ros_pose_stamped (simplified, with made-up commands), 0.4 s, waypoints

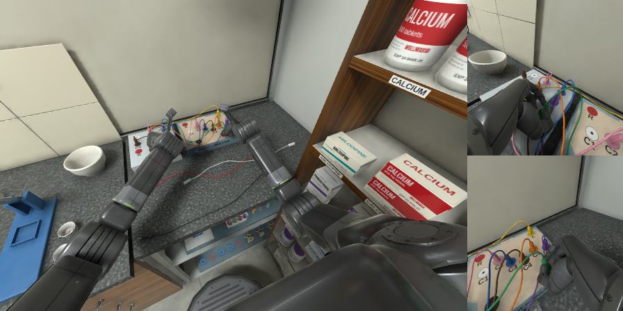R 648 -218 59, 50 47 -73, 68 -73 -1, 2, tips 18 34 106, 18 57 108, 6 45 63, -10 43 56, -22 42 51. L 683 23 63, 61 -35 -71, -53 -85 -3, 2, tips 18 -33 107, 19 -56 109, 7 -46 62, -10 -43 55, -22 -42 51. Base. Camera 65 -31 572, 62 -25 -74, -37 -93 0
right_pose: {position: {x: 0.6475, y: -0.2182, z: 0.0587}, orientation: {x: -0.865, y: -0.340, z: -0.341, w: 0.138}}
right_gripper: {position: 0.0020}
right_thumb: {thumb_x: 0.0184, thumb_y: 0.0341, thumb_z: 0.1065}
right_index: {index_x: 0.0183, index_y: 0.0574, index_z: 0.1084}
right_middle: {middle_x: 0.0063, middle_y: 0.0450, middle_z: 0.0628}
right_ring: {ring_x: -0.0100, ring_y: 0.0427, ring_z: 0.0561}
right_little: {little_x: -0.0218, little_y: 0.0416, little_z: 0.0512}
left_pose: {position: {x: 0.6831, y: 0.0233, z: 0.0631}, orientation: {x: 0.888, y: -0.261, z: 0.368, w: 0.090}}
left_gripper: {position: 0.0025}
left_thumb: {thumb_x: 0.0181, thumb_y: -0.0334, thumb_z: 0.1073}
left_index: {index_x: 0.0190, index_y: -0.0563, index_z: 0.1090}
left_middle: {middle_x: 0.0066, middle_y: -0.0455, middle_z: 0.0623}
left_ring: {ring_x: -0.0099, ring_y: -0.0430, ring_z: 0.0553}
left_little: {little_x: -0.0224, little_y: -0.0421, little_z: 0.0509}
base: {forward: 0.0000, left: 0.0000, turn_left: 0.000}

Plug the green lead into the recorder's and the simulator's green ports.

right_pose: {position: {x: 0.6479, y: -0.2174, z: 0.0558}, orientation: {x: -0.866, y: -0.340, z: -0.340, w: 0.138}}
right_gripper: {position: 0.0000}
right_thumb: {thumb_x: 0.0196, thumb_y: 0.0546, thumb_z: 0.0938}
right_index: {index_x: 0.0233, index_y: 0.0370, index_z: 0.0939}
right_middle: {middle_x: 0.0063, middle_y: 0.0449, middle_z: 0.0631}
right_ring: {ring_x: -0.0102, ring_y: 0.0424, ring_z: 0.0558}
right_little: {little_x: -0.0212, little_y: 0.0408, little_z: 0.0518}
left_pose: {position: {x: 0.6822, y: 0.0230, z: 0.0570}, orientation: {x: 0.889, y: -0.260, z: 0.365, w: 0.089}}
left_gripper: {position: 0.0000}
left_thumb: {thumb_x: 0.0208, thumb_y: -0.0599, thumb_z: 0.0892}
left_index: {index_x: 0.0236, index_y: -0.0329, index_z: 0.0905}
left_middle: {middle_x: 0.0066, middle_y: -0.0456, middle_z: 0.0623}
left_ring: {ring_x: -0.0102, ring_y: -0.0433, ring_z: 0.0559}
left_little: {little_x: -0.0220, little_y: -0.0420, little_z: 0.0511}
